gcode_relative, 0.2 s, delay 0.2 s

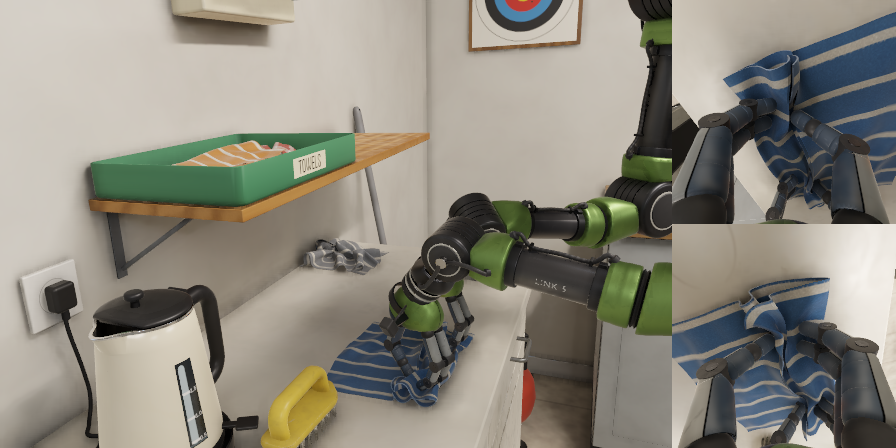R 419 31 16, -1 0 -100, -98 19 1, 23, tips 0 -18 142, 12 24 145, -12 20 144. L 414 167 16, -1 1 -100, 95 -32 -1, 17, tips 0 16 142, 12 -16 144, -12 -20 145. Base. Camera 164 905 482, 44 -86 -26, -89 -44 -5

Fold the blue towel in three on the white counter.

T1 G91 G1 X0.3 Y-0.7 Z1.1 A0.0 B0.0 C0.0 S27.0
T1 M100 (middle) 0.0 0.9 0.6
T2 G91 G1 X0.7 Y0.3 Z1.8 A0.0 B0.0 C0.0 S22.9
T2 M100 (index) 0.0 -1.4 1.3
T2 M100 (middle) 0.0 -1.2 0.9
